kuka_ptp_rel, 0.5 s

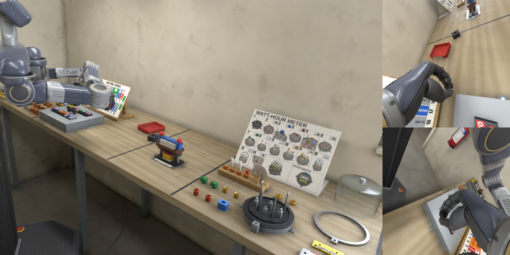R joints -11 84 -76 81 109 -76 -65, 271 197 182, 10 17 -98, -87 49 0, 17, tips 15 27 124, 24 60 125, 6 58 125, -10 43 55, -22 42 51. L joints 86 77 -87 100 93 -61 -17, 452 332 112, -5 -9 -99, -87 49 0, 16, tips 15 -30 124, 24 -61 125, 6 -61 125, -10 -42 56, -22 -41 51. Torso joints 584. Base. Camera 306 -1459 658, 35 87 -34, 93 -35 9

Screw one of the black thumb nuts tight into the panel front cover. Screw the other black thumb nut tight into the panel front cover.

R: PTP_REL {A1 0.12, A2 -0.05, A3 0.02, A4 0.01, A5 0.04, A6 -0.04, A7 -0.11}
R: GRIP(2.1)
L: PTP_REL {A1 -0.15, A2 0.03, A3 -0.02, A4 -0.05, A5 -0.07, A6 0.03, A7 0.12}
L: GRIP(1.8)
SET_base({forward -77.5, left 99.6, turn_left -2.95})
